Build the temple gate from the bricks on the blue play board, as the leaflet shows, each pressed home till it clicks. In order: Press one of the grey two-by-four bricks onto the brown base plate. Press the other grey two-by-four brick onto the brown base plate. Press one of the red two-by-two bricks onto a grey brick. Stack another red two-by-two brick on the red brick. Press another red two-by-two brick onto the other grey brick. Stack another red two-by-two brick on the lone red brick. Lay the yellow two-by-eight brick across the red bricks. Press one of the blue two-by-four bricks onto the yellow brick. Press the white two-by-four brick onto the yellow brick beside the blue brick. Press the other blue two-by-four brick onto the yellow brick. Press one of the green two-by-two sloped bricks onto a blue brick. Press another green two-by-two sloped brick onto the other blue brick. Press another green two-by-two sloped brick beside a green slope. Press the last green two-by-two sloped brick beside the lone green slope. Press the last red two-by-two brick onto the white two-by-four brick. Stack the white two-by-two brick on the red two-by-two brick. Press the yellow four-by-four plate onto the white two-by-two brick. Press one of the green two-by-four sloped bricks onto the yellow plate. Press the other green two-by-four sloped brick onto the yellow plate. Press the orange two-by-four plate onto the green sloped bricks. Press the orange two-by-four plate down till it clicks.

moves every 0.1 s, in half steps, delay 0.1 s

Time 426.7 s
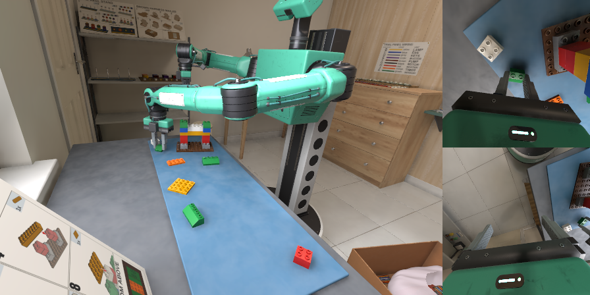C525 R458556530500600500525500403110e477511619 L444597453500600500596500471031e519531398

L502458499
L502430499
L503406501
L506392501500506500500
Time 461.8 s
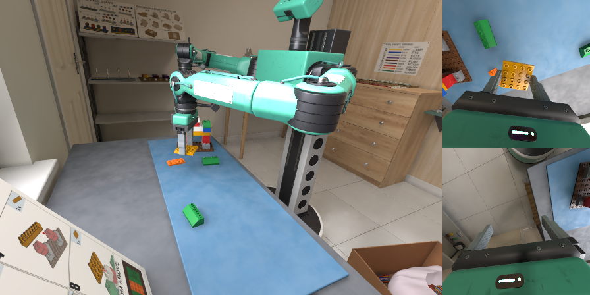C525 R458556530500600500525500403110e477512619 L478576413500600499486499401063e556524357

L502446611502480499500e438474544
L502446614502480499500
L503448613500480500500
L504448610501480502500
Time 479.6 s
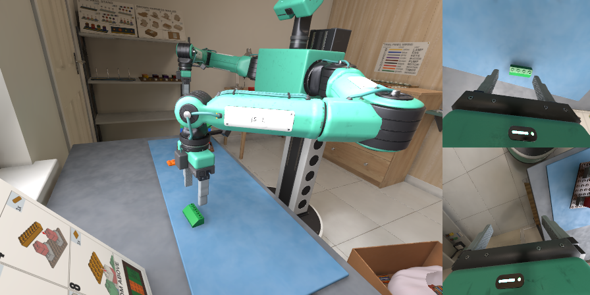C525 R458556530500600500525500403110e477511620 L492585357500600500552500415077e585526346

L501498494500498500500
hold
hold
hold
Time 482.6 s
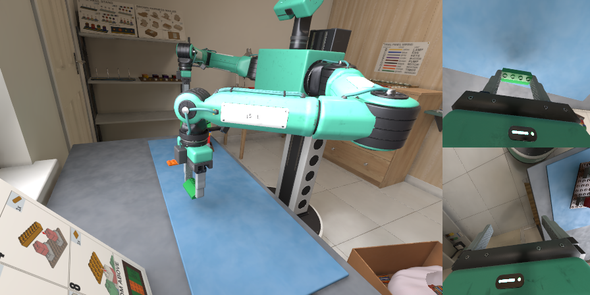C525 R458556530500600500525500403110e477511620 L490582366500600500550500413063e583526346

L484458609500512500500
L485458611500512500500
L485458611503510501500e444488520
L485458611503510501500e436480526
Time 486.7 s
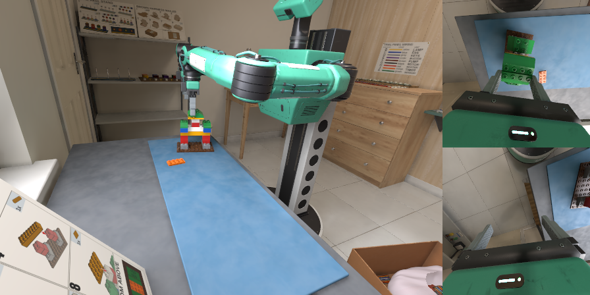C525 R458556530500600500525500403110e477511620 L476560464500600499518499402063e526515386

L502500499
L499500498
L501500497
L504500495
L506500498
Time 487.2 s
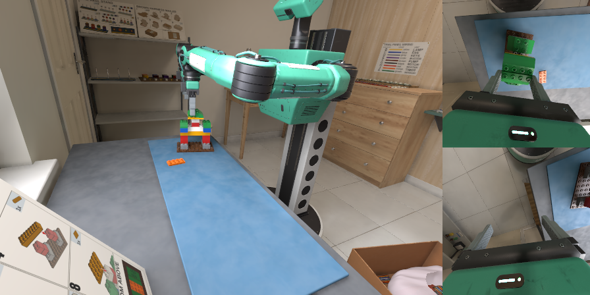C525 R458556530500600500525500403110e477511619 L476560464500600499518499402063e526515386

L506500501
L504500502
L502500503
L501500502
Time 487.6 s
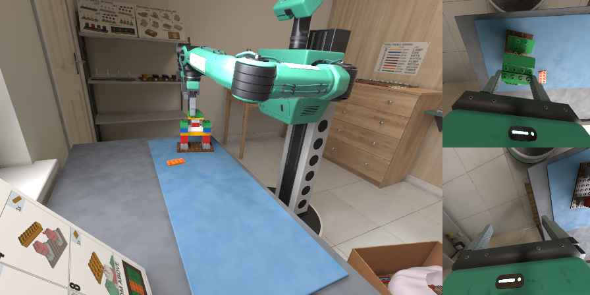C525 R458556530500600500525500403110e477511619 L476560464500600499519499402063e526515386

L502500499
L501504497
L503508498
L504518499499500498500
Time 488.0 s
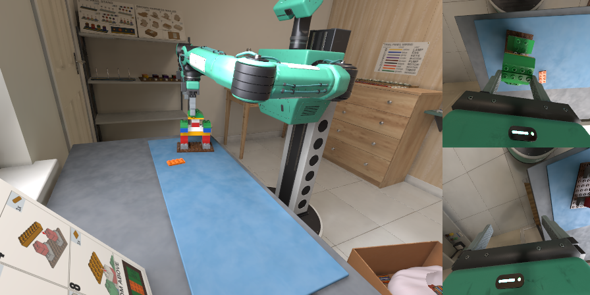C525 R458556530500600500525500403110e477511619 L476560464500600499519499402063e526515386

L504528499e500506500
L506528498e498512501
Le500516500
L506524498499500496500
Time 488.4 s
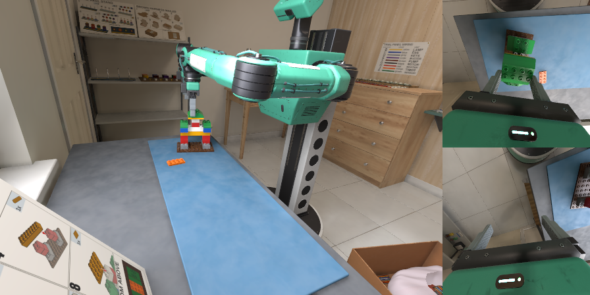C525 R458556530500600500525500403110e477511619 L476561464500600498519499402063e526515386

hold
hold
L503512498500500500500
L503502498
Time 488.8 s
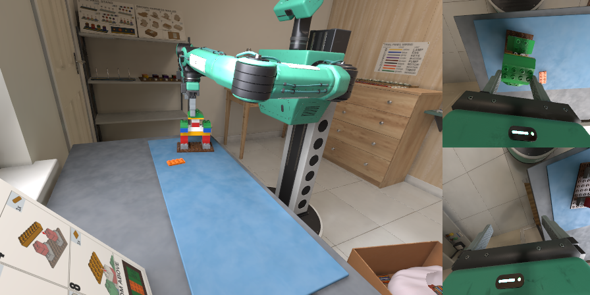C525 R458556530500600500525500403110e477511619 L476561464500600499519499402063e526515386

L503498498
L503498498500500500511
hold
L503498501
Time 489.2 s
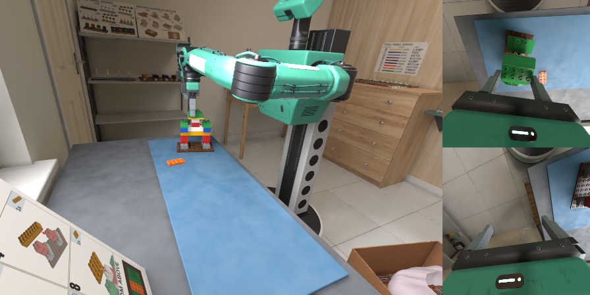C525 R458556530500600500525500403110e477512619 L476561464500600499519499402074e526516386

hold
L502496499
L502482499
L503462498
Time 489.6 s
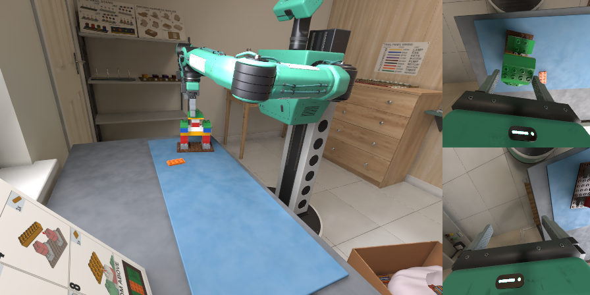C525 R458556530500600500525500403110e477511619 L476561464500600499519499402074e526515386

L501442494500506500500
L498430487500512500500
L496440476500522500500
L493462464500534500503e513482484
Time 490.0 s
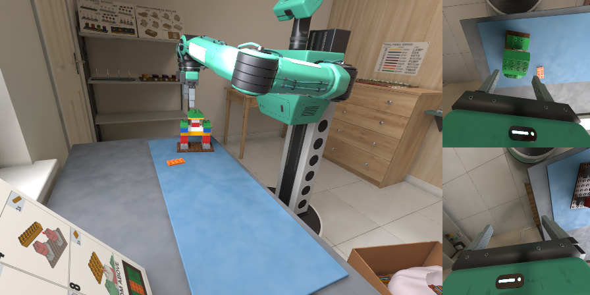C525 R458556530500600500525500403110e477511619 L476549463500600499514499401074e526510386

L487488448501546502500e518496476
L486508435500558500500
L484524429502566499500
L482534426502570499500
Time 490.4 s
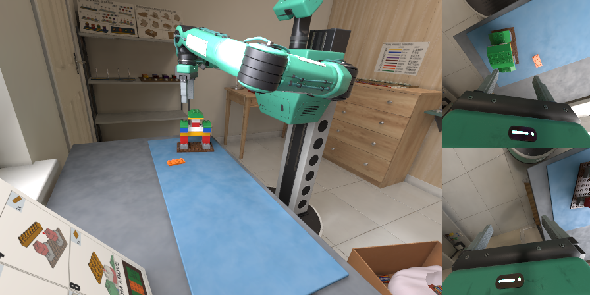C525 R458556530500600500525500403110e477511619 L473546452500600499480499402077e530509380

L482542426500570500500
L484548429500566500500
L486560440501558502500e522530476
L489572447501550502500e522530478
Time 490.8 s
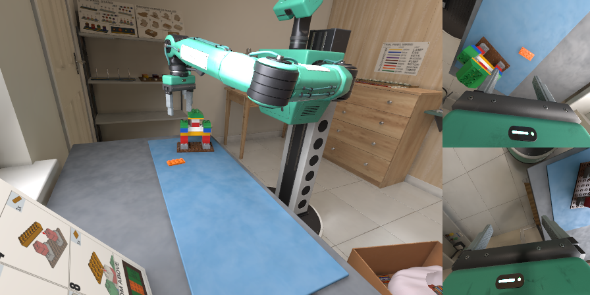C525 R458556530500600500525500403110e477511620 L468555436500600500433500426077e536516373

L493578461500536500500
L496576476500522500500
L498572487500512500500
L502566492498506501500
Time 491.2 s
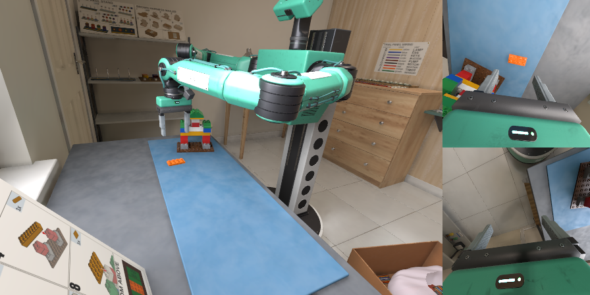C525 R458556530500600500525500403110e477511620 L465572427500600500415500448077e540524370

L502556496
L503540501
L503520501
hold
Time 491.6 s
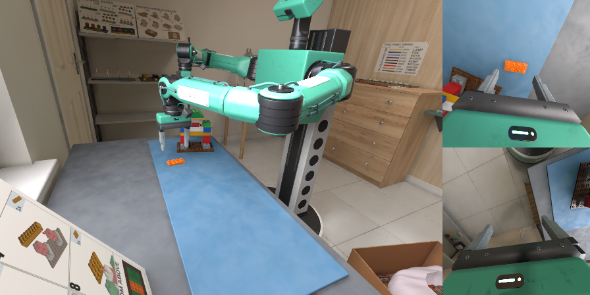C525 R458556530500600500525500403110e477511620 L465585426500600500413500450077e540530370

hold
hold
hold
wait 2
L503518501
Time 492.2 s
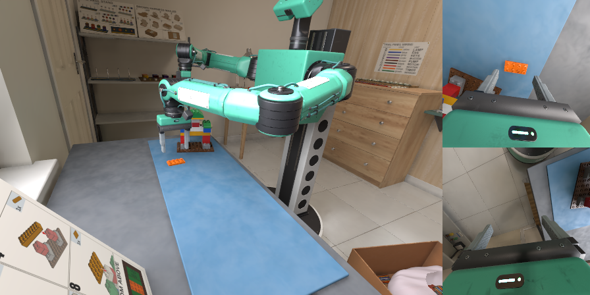C525 R458556530500600500525500403110e477511620 L465585426500600500413500450077e540531370

L503538501
L503546501
L503544501e501518504
L502536499
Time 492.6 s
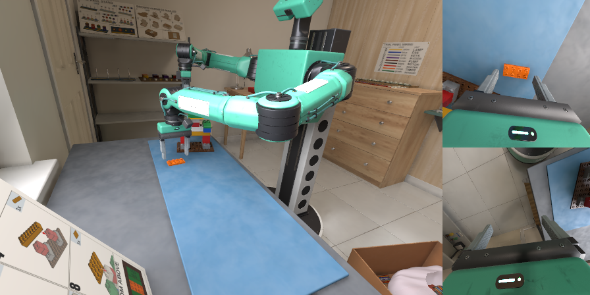C525 R458556530500600500525500403110e477511620 L465594427500600500413500450077e541534370

L502528499
L504516499
L502502499500500500474
hold
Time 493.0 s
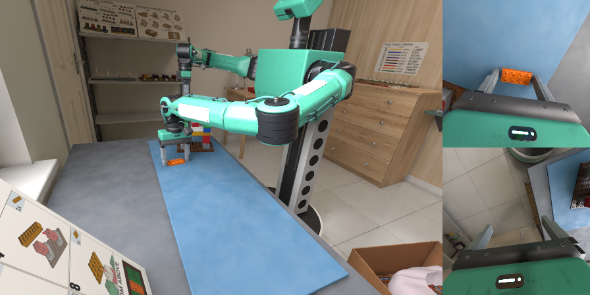C525 R458556530500600500525500403110e477511620 L465599426500600500413500450077e541537371

hold
L503498501
L503496501
L503480501
L502460499
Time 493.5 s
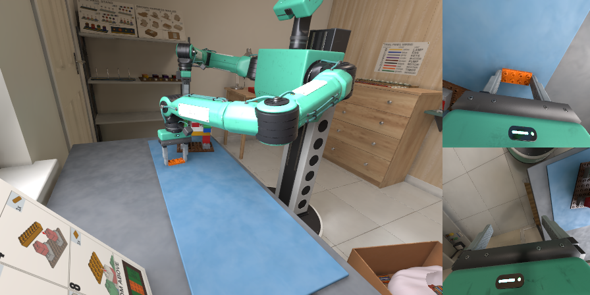C525 R458556530500600500525500403110e477511620 L465599427500600500413500450063e541537371

L502434499
L502414499
L502398499e495446496
L504392502500498500500
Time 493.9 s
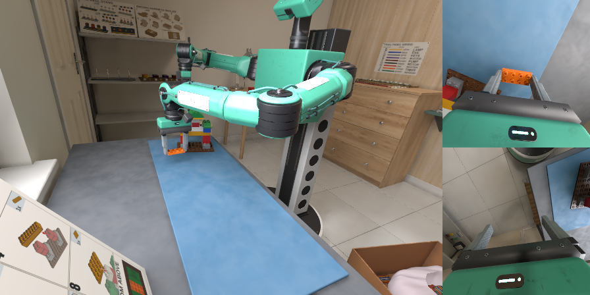C525 R458556530500600500525500403110e477511620 L465585427500600500413500450063e540531370

L506390513500490500500
L510398522502478499500
L514414536500464500500
L519436550500454500500
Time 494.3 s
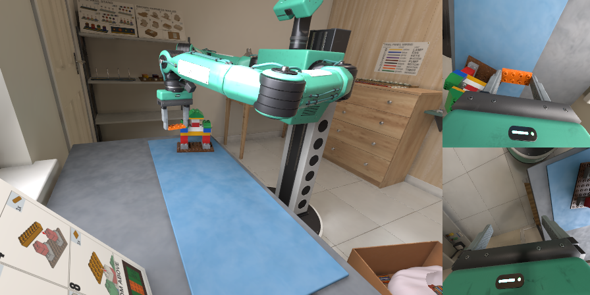C525 R458556530500600500525500403110e477511620 L466562429500600500418500443063e539519371

L525458563500444500500e478472524
Re498498497 L528474570500434500500
L529484577500428500500
L529490577500428500500
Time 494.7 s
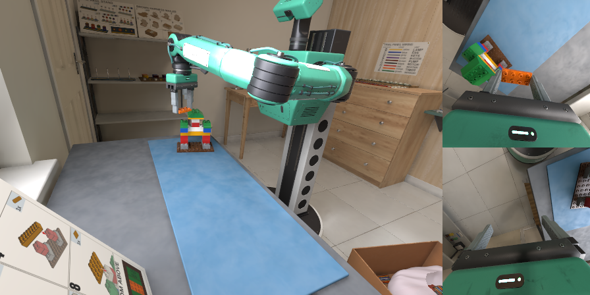C525 R458556530500600500525500403110e477511620 L471552443500600499449499414063e534512375

L529496572500432500500
L527494566500436500500
L523496552500450500500
L515500538500464500500
